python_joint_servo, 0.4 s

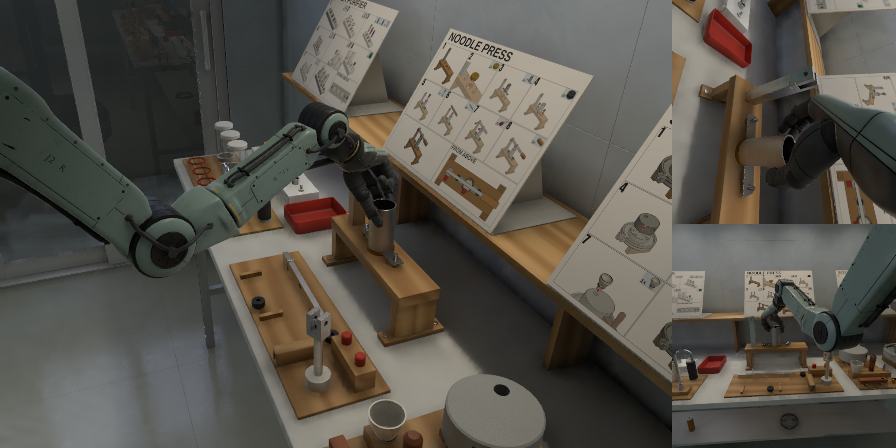R joints -21 28 85 2 -68 -44, 744 247 204, 39 -27 -88, 57 82 1, 67, tips 20 13 149, 31 99 150, 8 99 150, -14 48 79. Torso joints 745. Camera 280 -692 746, 32 81 -49, 94 -35 2
arm.servo_j([-0.363, 0.496, 1.489, 0.034, -1.189, -0.769])
arm.gripper.move(0.067)
arm.move_thumb(0.020, 0.013, 0.149)
arm.move_index(0.031, 0.099, 0.150)
arm.move_middle(0.008, 0.099, 0.150)
arm.move_ring(-0.014, 0.048, 0.079)
torso.move(0.745)

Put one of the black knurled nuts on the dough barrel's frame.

arm.servo_j([-0.384, 0.480, 1.611, 0.013, -1.312, -0.686])
arm.move_thumb(0.020, 0.013, 0.148)
arm.move_index(0.031, 0.100, 0.150)
arm.move_ring(-0.014, 0.048, 0.080)
